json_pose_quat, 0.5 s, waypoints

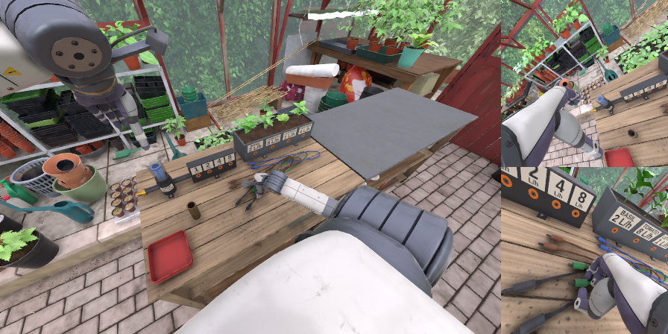R 440 -358 797, 6 12 -99, 87 -50 -1, 9, tips 18 30 105, 18 64 107, 6 43 74, -10 40 66, -22 39 59. L 518 -51 1228, 0 0 -100, -100 0 0, 96, tips 15 12 123, 21 -106 124, 4 -106 125, -13 -107 122, -28 -104 102. Base. Camera 111 -50 1452, 52 -43 -74, -63 -77 0
{"right": {"position": [0.440, -0.358, 0.797], "rotation": [0.037, -0.863, -0.500, -0.059], "gripper": 0.009, "thumb": [0.018, 0.030, 0.105], "index": [0.018, 0.064, 0.107], "middle": [0.006, 0.043, 0.074], "ring": [-0.010, 0.040, 0.066], "little": [-0.022, 0.039, 0.059]}, "left": {"position": [0.518, -0.051, 1.228], "rotation": [0.000, 0.707, -0.707, 0.000], "gripper": 0.096, "thumb": [0.015, 0.012, 0.123], "index": [0.021, -0.106, 0.124], "middle": [0.004, -0.106, 0.125], "ring": [-0.013, -0.107, 0.122], "little": [-0.028, -0.104, 0.102]}, "base": [0.000, 0.000, 0.000]}

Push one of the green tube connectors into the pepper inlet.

{"right": {"position": [0.438, -0.362, 0.794], "rotation": [0.118, -0.768, -0.615, -0.135], "gripper": 0.000, "thumb": [0.018, 0.040, 0.102], "index": [0.019, 0.054, 0.104], "middle": [0.006, 0.043, 0.069], "ring": [-0.010, 0.040, 0.061], "little": [-0.020, 0.040, 0.056]}, "left": {"position": [0.518, -0.052, 1.228]}}
